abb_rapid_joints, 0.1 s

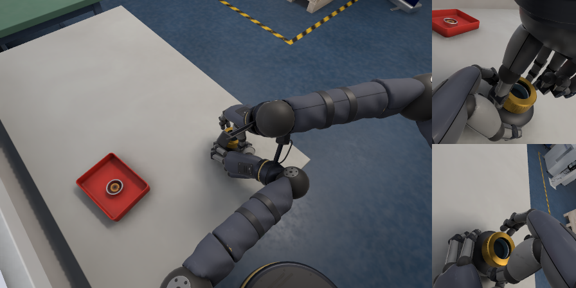R joints 92 25 -93 91 55 -79 79, 624 -69 913, 0 -1 -100, 99 -14 0, 67, tips 15 6 125, 24 88 126, 6 87 126, -10 40 65, -22 40 58. L joints 69 5 -90 91 7 -97 162, 615 -65 872, 70 -41 -59, -50 -86 0, 78, tips 15 -1 125, 24 -95 125, 6 -94 125, -10 -43 56, -22 -42 51. Torso joints 612. Camera 376 189 1458, 40 -32 -86, -59 -81 3
T_ROB_R: MoveAbsJ [91.9,24.5,-93.4,91.4,55.2,-79.2,79.3], vmax, fine, tool0;
T_ROB_R: g_MoveTo 66.8;
T_ROB_R: Set_thumb [15.1,5.7,124.7];
T_ROB_R: Set_index [23.9,87.8,125.8];
T_ROB_R: Set_middle [6.2,87.1,125.5];
T_ROB_R: Set_ring [-9.8,39.6,65.0];
T_ROB_R: Set_little [-21.6,39.6,58.1];
T_ROB_L: MoveAbsJ [68.5,5.4,-90.0,90.8,7.2,-96.7,161.9], vmax, fine, tool0;
T_ROB_L: g_MoveTo 78.0;
T_ROB_L: Set_thumb [15.1,-1.4,124.5];
T_ROB_L: Set_index [24.0,-94.9,125.2];
T_ROB_L: Set_middle [6.1,-94.0,125.1];
T_ROB_L: Set_ring [-10.1,-42.5,55.8];
T_ROB_L: Set_little [-21.9,-41.7,51.0];
Set_torso [611.8];

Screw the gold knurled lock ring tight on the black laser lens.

T_ROB_R: MoveAbsJ [92.1,30.7,-93.6,92.3,63.6,-62.2,51.9], vmax, fine, tool0;
T_ROB_R: g_MoveTo 61.2;
T_ROB_R: Set_thumb [15.1,9.2,124.7];
T_ROB_R: Set_index [23.9,85.3,125.8];
T_ROB_R: Set_middle [6.2,82.6,125.5];
T_ROB_R: Set_ring [-9.9,39.8,65.2];
T_ROB_R: Set_little [-20.8,38.6,59.7];
T_ROB_L: MoveAbsJ [68.5,5.2,-90.1,90.5,7.2,-96.7,161.9], vmax, fine, tool0;
T_ROB_L: g_MoveTo 63.1;
T_ROB_L: Set_thumb [16.1,-47.4,116.5];
T_ROB_L: Set_index [22.0,-69.1,124.2];
T_ROB_L: Set_middle [5.5,-72.2,122.2];
T_ROB_L: Set_ring [-10.6,-42.1,56.3];
T_ROB_L: Set_little [-21.4,-41.3,51.3];
